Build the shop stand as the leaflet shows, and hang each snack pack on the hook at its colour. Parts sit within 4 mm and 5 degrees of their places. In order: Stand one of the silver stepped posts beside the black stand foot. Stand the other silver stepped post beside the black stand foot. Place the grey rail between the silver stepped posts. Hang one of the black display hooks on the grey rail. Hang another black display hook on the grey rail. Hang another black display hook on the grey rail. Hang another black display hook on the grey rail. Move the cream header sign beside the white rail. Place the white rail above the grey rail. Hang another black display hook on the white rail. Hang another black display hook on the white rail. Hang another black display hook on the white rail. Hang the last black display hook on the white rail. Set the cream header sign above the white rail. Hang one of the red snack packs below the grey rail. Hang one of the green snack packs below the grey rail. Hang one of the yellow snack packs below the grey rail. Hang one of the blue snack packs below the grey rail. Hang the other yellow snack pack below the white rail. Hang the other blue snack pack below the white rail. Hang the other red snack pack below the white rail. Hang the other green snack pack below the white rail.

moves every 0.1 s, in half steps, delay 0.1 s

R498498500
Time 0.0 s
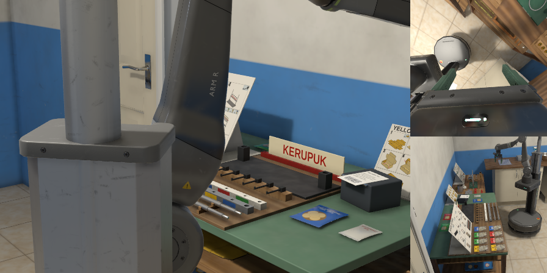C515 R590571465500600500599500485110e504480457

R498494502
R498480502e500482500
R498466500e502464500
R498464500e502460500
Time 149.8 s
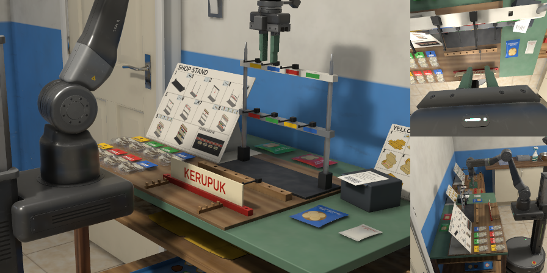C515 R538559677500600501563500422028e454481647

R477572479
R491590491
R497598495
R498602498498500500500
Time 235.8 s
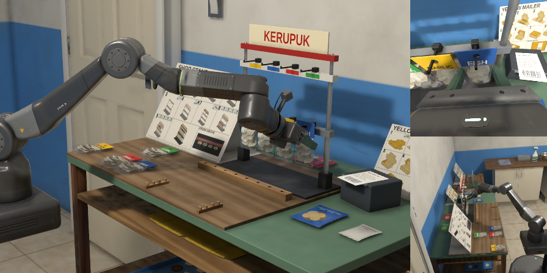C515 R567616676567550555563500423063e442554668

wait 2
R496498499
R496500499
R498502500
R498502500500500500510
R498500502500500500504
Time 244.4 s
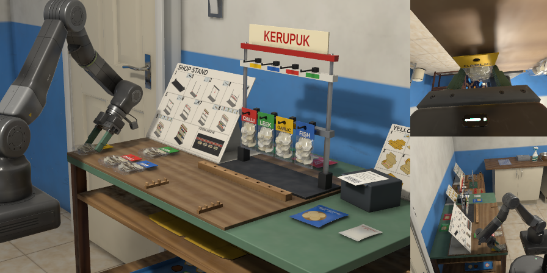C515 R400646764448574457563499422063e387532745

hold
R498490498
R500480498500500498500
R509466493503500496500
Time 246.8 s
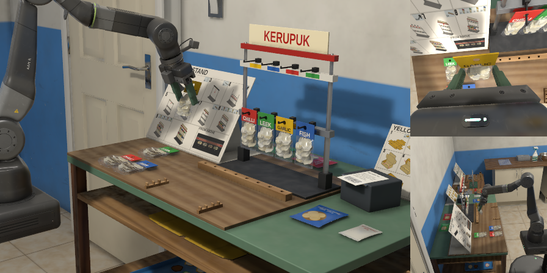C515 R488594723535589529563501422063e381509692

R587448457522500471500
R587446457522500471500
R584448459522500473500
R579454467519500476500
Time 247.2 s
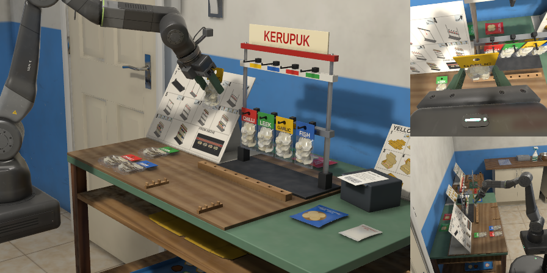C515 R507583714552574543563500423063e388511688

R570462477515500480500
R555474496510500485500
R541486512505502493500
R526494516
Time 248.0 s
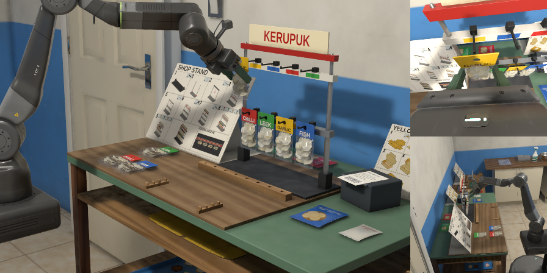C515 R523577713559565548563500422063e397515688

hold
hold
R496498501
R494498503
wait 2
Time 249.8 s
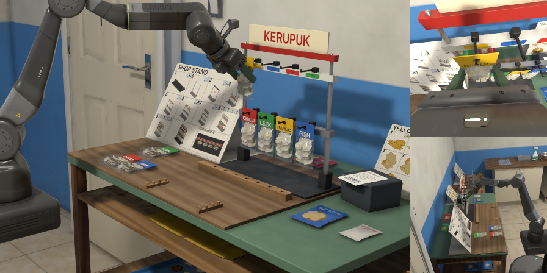C515 R527577718558567547563500422063e401517690

R514500512503500496500
R509500509
R503498505
hold
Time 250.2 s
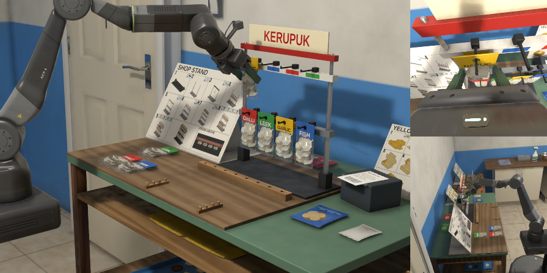C515 R531578721559566548563500422063e405519691

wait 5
R496498501
R496502501
hold
R498502500500500500510
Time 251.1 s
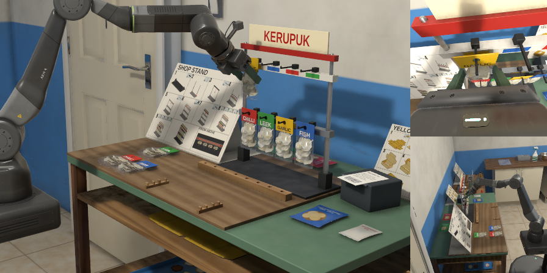C515 R531578721559566548563500422063e405519691

R498500500500500500504
R496500499
hold
hold
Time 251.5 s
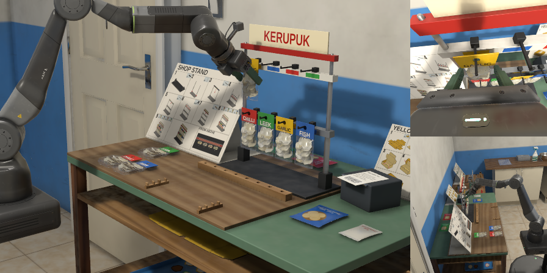C515 R531579720559566548563500422073e405519691

hold
hold
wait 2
R489498494
R480498487
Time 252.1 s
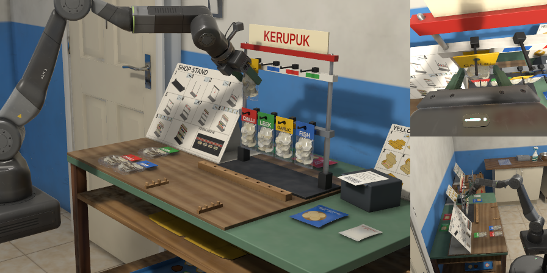C515 R530579720559566548563500422067e404519691

R467496475
R456496468500500500509
R448502465498500502500
R444510470495500507500
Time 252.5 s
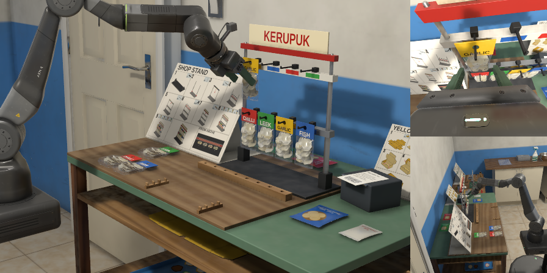C515 R524579716559566548563500422067e399516689

R442522480490500515500
R441532490483500520500
R439542500478500525500
R437544503478500527500
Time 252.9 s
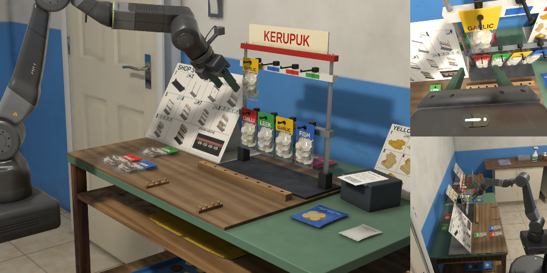C515 R511585711550576541563500422076e391512688

R437544503478500527500
R437544501476500529500
R437546501476500529500
R439546504476500529500
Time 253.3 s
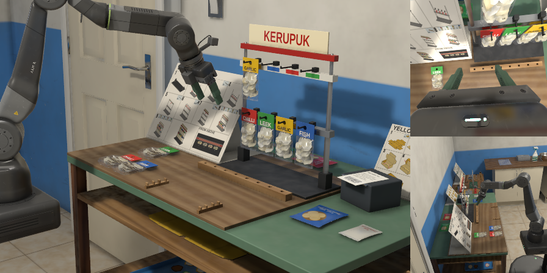C515 R499594711535589528563500422076e390512691

R439542504478500529500
R437542501478500529500
R435542501478500527500
R437540501476498527500
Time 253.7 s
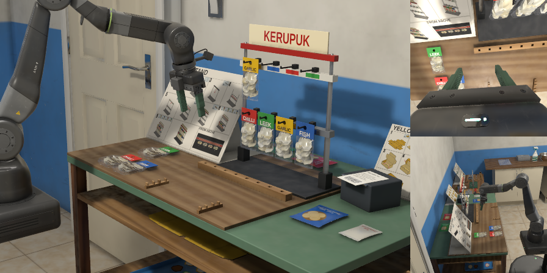C515 R486604711514598511563500422076e391513694

R437540501476498529500
R437540501478500529500
R437540501478500527500
R437538501478500527500
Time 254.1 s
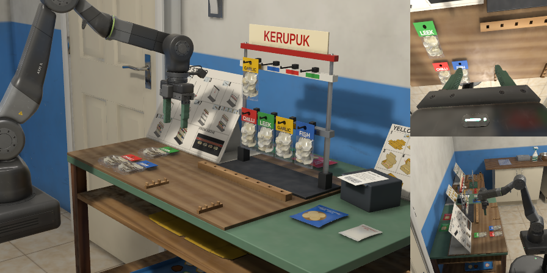C515 R472613712493600494563500422076e394515699

R437538501478500529500
R437538501478500529500
R439536502476500529500
R439536502476500529500
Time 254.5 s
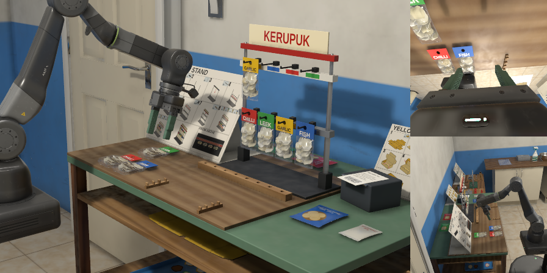C515 R457623712470592475563500422076e400520707

R439536502478500527500
R441534502480500526500
R453534502485500520500
R467534502490500515500
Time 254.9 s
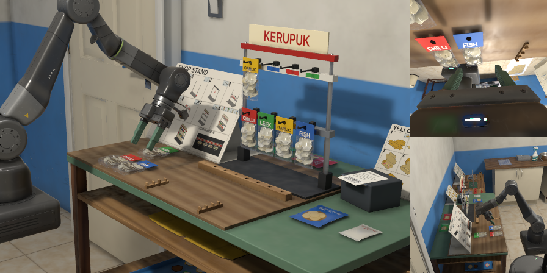C515 R445631713453579461563500423076e406525715

R482524500493500509500
R492516499
hold
hold
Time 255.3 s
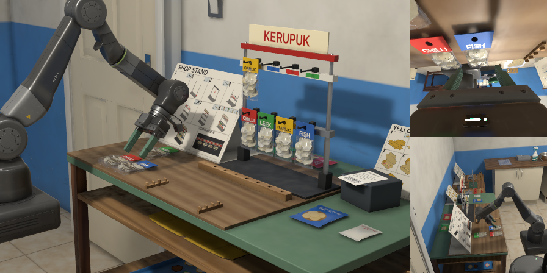C515 R441636713448574457563500423076e408528717

hold
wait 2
R500500500
hold
hold
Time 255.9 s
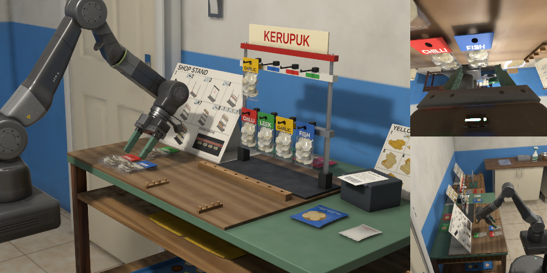C515 R442636713449575458563500423076e408528717

R500498498
hold
hold
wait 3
R498504500
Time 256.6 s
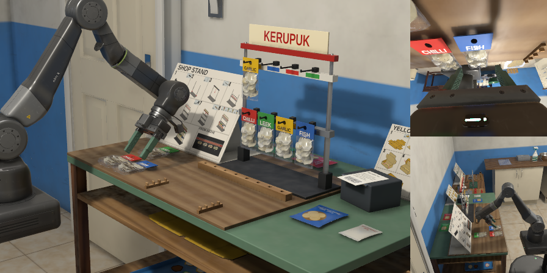C515 R442636713449575458563500423076e409528717

R498510500
R496520499
R496530499
R498534500
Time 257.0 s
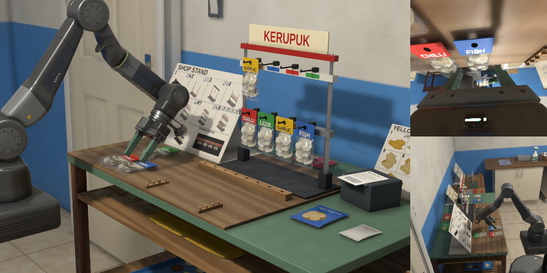C515 R442640713449574458563500423076e411530719

R500532500
R500522500
R498512498
R498504498
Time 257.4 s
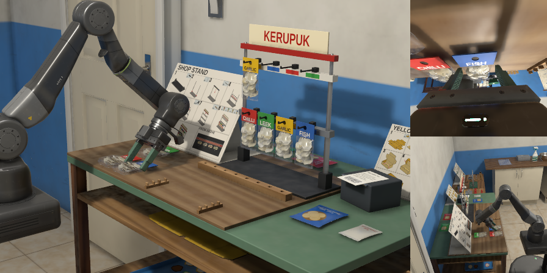C515 R442645713448574457563500423076e413532720

hold
R498500500500500500484
hold
hold
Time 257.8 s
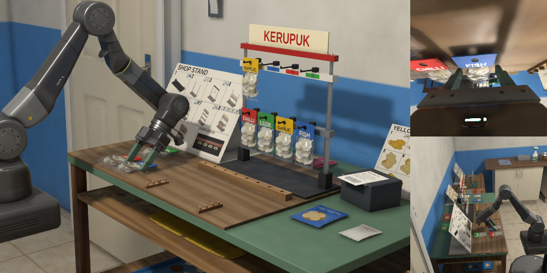C515 R442646713448574457563500423076e413533720

hold
R498498500500500500495
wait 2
R500492500
R500482500502500498500
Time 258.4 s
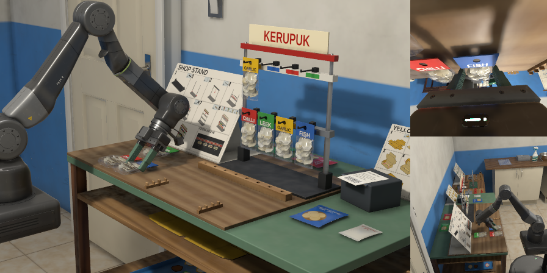C515 R442646713448574457563500423063e414533720

R505468497503500496500
R513456496505500495500
R529452492510500487500
R544454488515500480500
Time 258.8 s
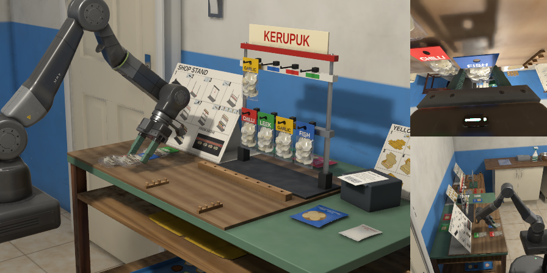C515 R446637712453579461563500423063e409527716

R555456485519500476500
R562456486522500475500
R567456485522500473500
R565456485522500471500
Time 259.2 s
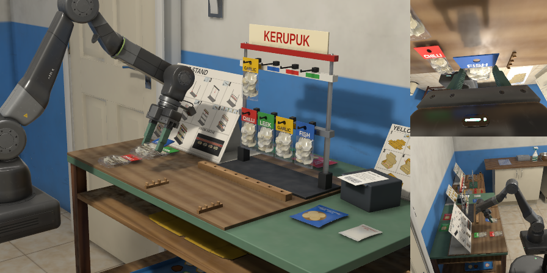C515 R457629709466590473563500423063e405522709

R564456487522500471500
R564454487522500471500
R567454485522500473500
R565454485522500473500
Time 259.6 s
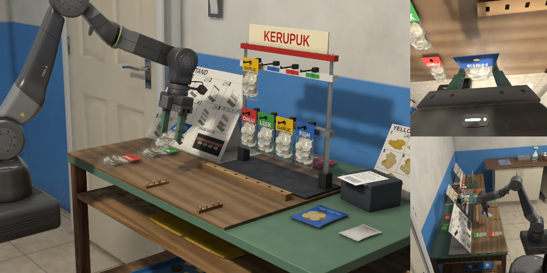C515 R474618706489599491563500423063e399517699

R564452487522500471500
R564450487522500471500
R565452485522500473500
R567450485522500471500
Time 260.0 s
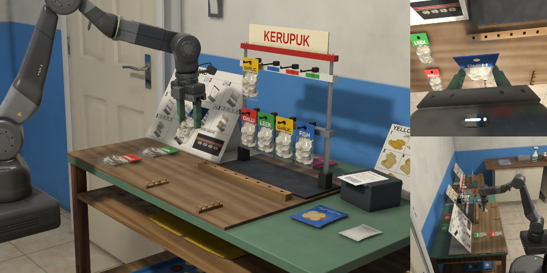C515 R489608703510599508563500423063e397515693

R564450487522500471500
R562448486524500473500
R564448487524500473500
R567448485522502471500
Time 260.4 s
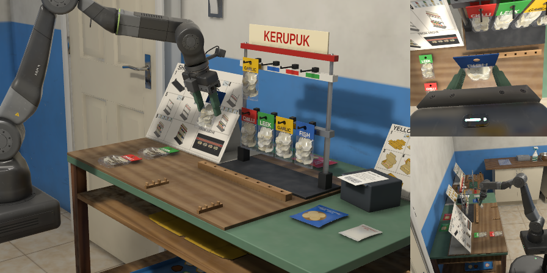C515 R502598700528593523564501423063e397515690

R564448487522502471500
R562446486522500471500
R563446484522500471500
R562448486522500473500
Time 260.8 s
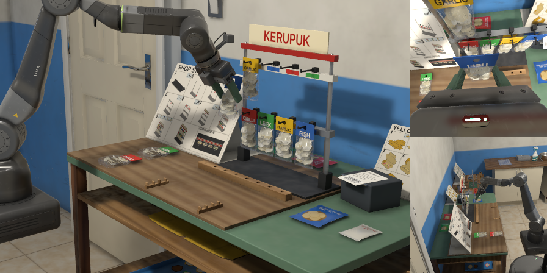C515 R517587697546580538563500422063e399516685

R558454492519500476500
R553462499517500480500
R543474510510500487500
R534488519505500493500
